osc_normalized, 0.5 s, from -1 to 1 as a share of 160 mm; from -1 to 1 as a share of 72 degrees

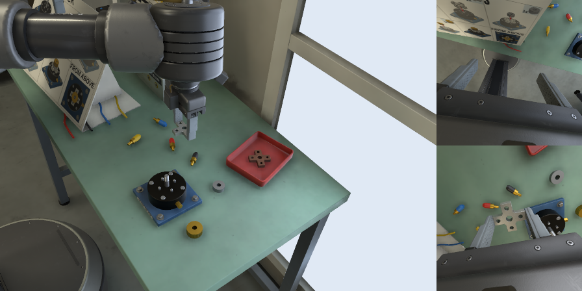R 470 -340 115, 0 0 -100, -13 -99 0, 57. L 315 -33 350, 0 0 -100, 0 -100 0, 110. Camera 53 -922 749, 49 53 -70, 78 -62 7

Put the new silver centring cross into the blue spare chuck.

[-0.516, -0.395, 0.033, -0.007, -0.003, 0.052, 0.15, 0.000, 0.000, 0.000, 0.000, 0.000, 0.000, -1.00]
